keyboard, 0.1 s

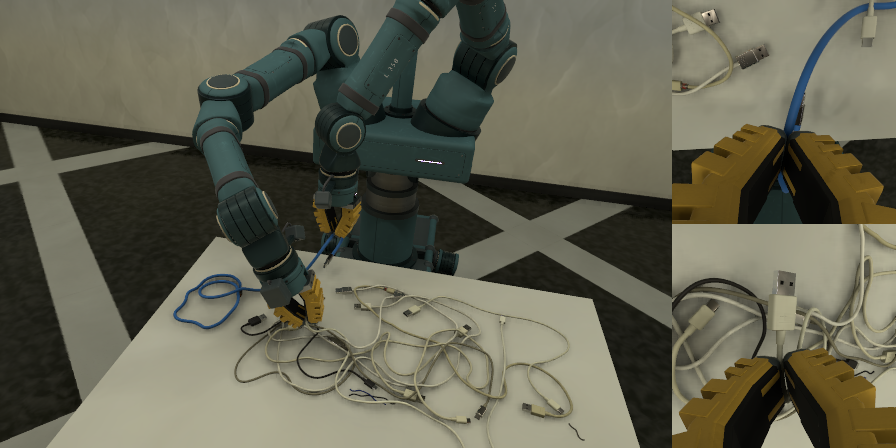R -28 540 581, 43 90 -3, 90 -43 -10, 1. L 17 494 770, 0 100 0, -90 0 44, 0. Camera 611, 2 53 85, 100 -3 0

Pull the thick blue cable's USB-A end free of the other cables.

R> d3 f1 w7 i1 e3 j3 x1 L> a3 w9 q4
